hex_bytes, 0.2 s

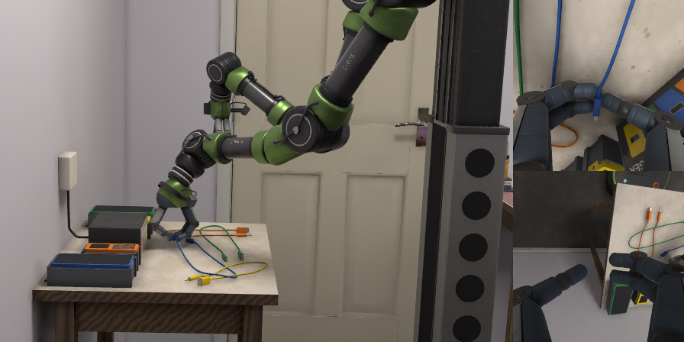R -93 335 2216, 3 98 -17, 20 -17 -97, 25, tips 0 -22 129, 12 20 131, -12 20 131. L -187 510 1872, -2 100 -1, -84 -2 -55, 4, tips 0 11 128, 12 -10 130, -12 -11 130. Base. Camera 1347, 1 17 98, 100 -3 0

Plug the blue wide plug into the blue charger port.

800800800800800800CCC8008008008008008008008008008047FF7EB800800800FF4800800800800800800800800800800800800
